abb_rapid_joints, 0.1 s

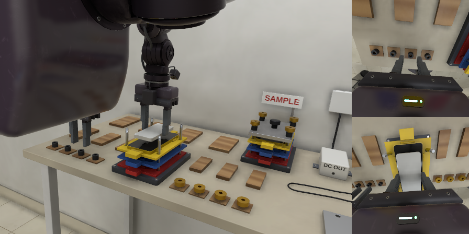R joints 107 9 -115 99 -66 12 -1, 429 5 107, 0 0 -100, 1 -100 0, 55. L joints 103 52 -125 126 -65 -8 -20, 352 210 50, 0 0 -100, 1 -100 0, 36. Torso joints 742. Base. Camera -201 -371 354, 86 43 -28, 46 -89 6
T_ROB_R: MoveAbsJ [106.7,9.2,-114.7,99.4,-65.8,12.5,-0.9], vmax, fine, tool0;
T_ROB_R: g_MoveTo 55.1;
T_ROB_L: MoveAbsJ [103.3,52.5,-125.4,126.2,-65.1,-7.8,-20.1], vmax, fine, tool0;
T_ROB_L: g_MoveTo 36.0;
Set_torso [741.6];
Set_base [0.0,0.0,0.0];

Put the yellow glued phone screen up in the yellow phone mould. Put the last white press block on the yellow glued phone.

T_ROB_R: MoveAbsJ [106.7,9.5,-114.8,99.7,-65.8,12.3,-1.0], vmax, fine, tool0;
T_ROB_R: g_MoveTo 45.2;
T_ROB_L: MoveAbsJ [103.2,52.1,-125.2,126.0,-65.1,-7.7,-19.9], vmax, fine, tool0;
Set_base [0.2,0.0,0.0];
